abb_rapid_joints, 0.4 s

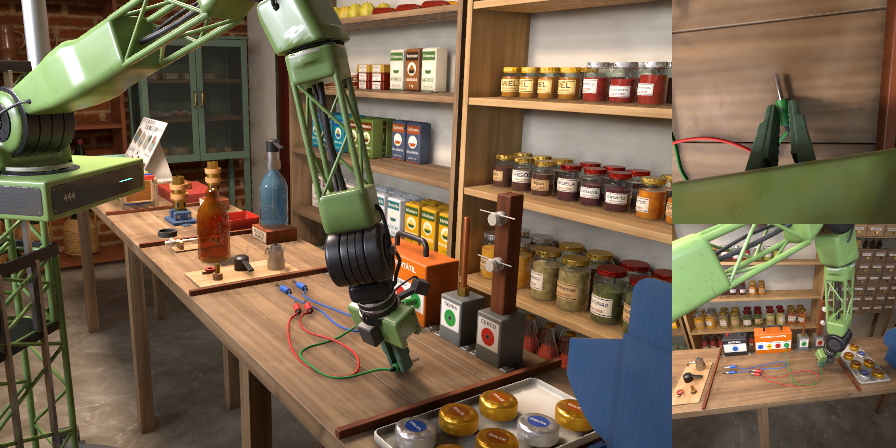R joints 18 64 101 -107 -25 36, 882 -163 9, 24 35 -91, 83 -56 0, 13. Torso joints 816. Base. Camera 1016 -1151 501, -24 94 -24, 97 25 0
MoveAbsJ [18.0,63.7,101.2,-106.6,-25.1,36.2], vmax, fine, tool0;
g_MoveTo 13.4;
Set_torso [815.6];
Set_base [0.0,0.0,0.0];

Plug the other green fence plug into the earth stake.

MoveAbsJ [14.7,60.5,103.5,-102.5,-23.4,39.5], vmax, fine, tool0;
g_MoveTo 0.2;
